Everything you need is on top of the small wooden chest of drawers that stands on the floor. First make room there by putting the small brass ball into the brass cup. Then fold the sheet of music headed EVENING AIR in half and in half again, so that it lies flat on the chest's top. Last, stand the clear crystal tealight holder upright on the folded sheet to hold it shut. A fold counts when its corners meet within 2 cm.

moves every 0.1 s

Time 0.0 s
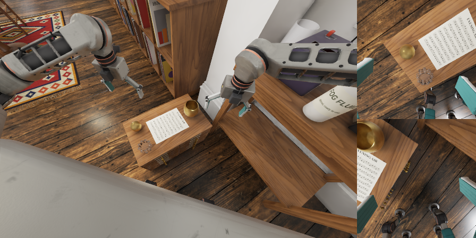C562 R555617323500600500596500473144e620529275 L441612345500600500596500473144e369561302

L500500500500500500460
L498508498500498500460
L495520496500496500460
L492536493500493500471
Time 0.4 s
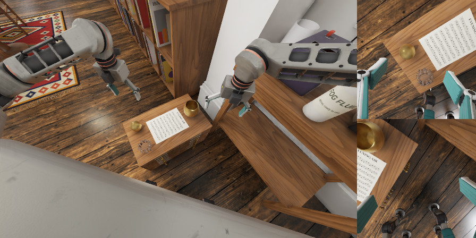C562 R554617323500600500596500473144e620529275 L440616344500600500597500476104e369562301

L489548491500491500500
L488555489500489500500
L487558488500488500500
L487559488501488500500
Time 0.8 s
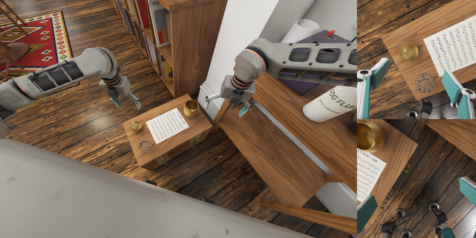C562 R555617323500600500596500473144e620529275 L436635340500600499599500489101e366569294

L486559488501488500500
L487558489501489500500e496521478
L487555489500489500500
L490548490500491500500
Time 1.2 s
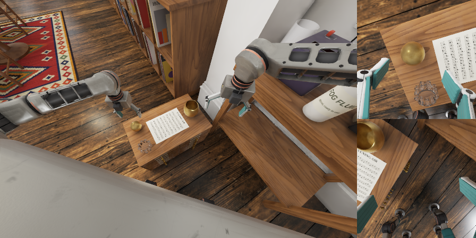C562 R555617323500600500596500473144e620529275 L431655336500600499600500502101e365576287

L492538492501492500500
L495524495501495500500
L497512498
hold
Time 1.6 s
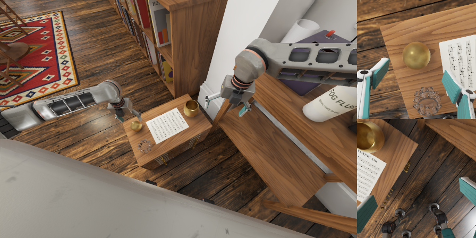C562 R555617323500600500596500473144e620529275 L429663335500600500600500508101e365579284

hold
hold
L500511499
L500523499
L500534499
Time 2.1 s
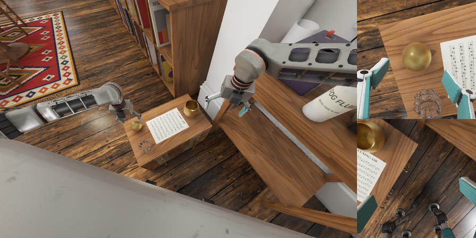C562 R555617323500600500596500473144e620529275 L429667335500600500600500508101e365581284

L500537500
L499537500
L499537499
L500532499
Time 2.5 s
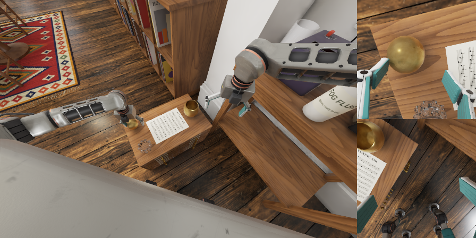C562 R555617323500600500596500473144e620529275 L429680335500600500600500508102e369586282

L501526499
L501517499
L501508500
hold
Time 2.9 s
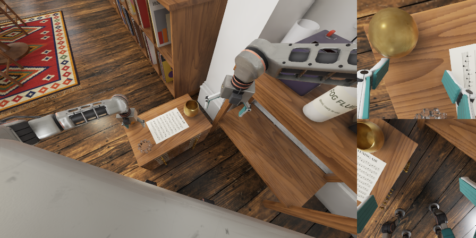C562 R555617323500600500596500473144e620529275 L429685334500600500600500508101e371590281

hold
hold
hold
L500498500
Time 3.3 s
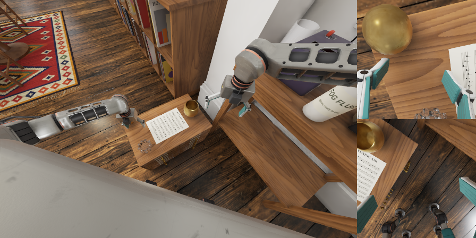C562 R555617323500600500596500473144e620529275 L429685334500600500600500508101e371590281

L500488499500499500500
L500477498500498500500
L499465498500497500500
L497460499500497500500
